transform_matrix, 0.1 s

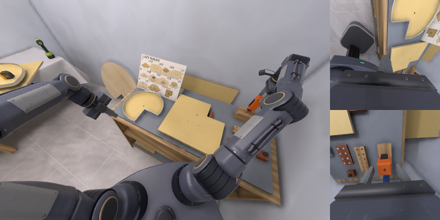R 371 -722 245, -1 0 -100, 74 -67 0, 62. L 415 148 290, 1 -42 -91, 64 -69 33, 0. Base. Head -14 52. Camera 45 -20 739, 60 -15 -79, -24 -97 0
right matrix: 0.671 0.741 -0.005 0.371 0.741 -0.671 -0.002 -0.722 -0.005 -0.003 -1.000 0.245; gripper: 0.062
left matrix: 0.766 0.643 0.006 0.415 0.585 -0.692 -0.423 0.148 -0.268 0.327 -0.906 0.290; gripper: 0.000
base: 0.000 0.000 0.000
head: -0.243 0.906

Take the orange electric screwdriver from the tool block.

right matrix: 0.671 0.742 0.001 0.370 0.742 -0.671 -0.003 -0.723 -0.001 0.003 -1.000 0.220
left matrix: 0.766 0.643 0.006 0.415 0.584 -0.692 -0.424 0.148 -0.268 0.328 -0.906 0.290
